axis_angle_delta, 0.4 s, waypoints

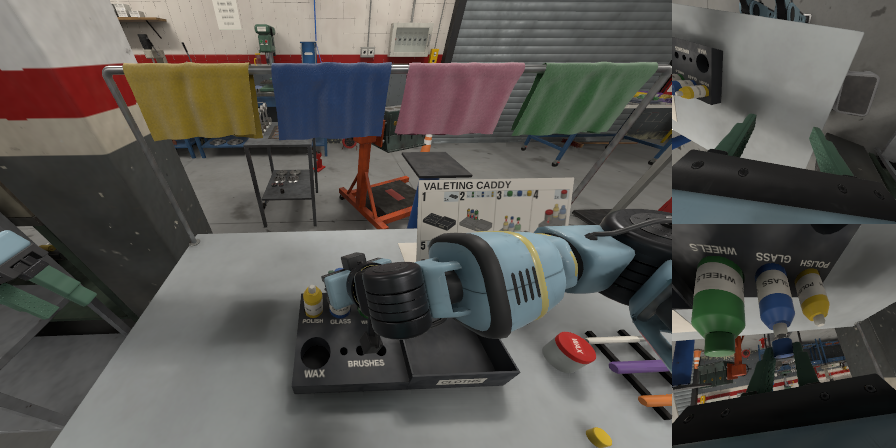R 496 -31 971, 72 25 -65, -34 94 0, 25. L 417 410 1022, 1 -36 -93, 0 93 -36, 75. Base. Camera 195 -5 1336, 79 -4 -62, -5 -100 0

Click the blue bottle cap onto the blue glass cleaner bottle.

right position: -0.5 0.0 -0.7; gripper: 0.0
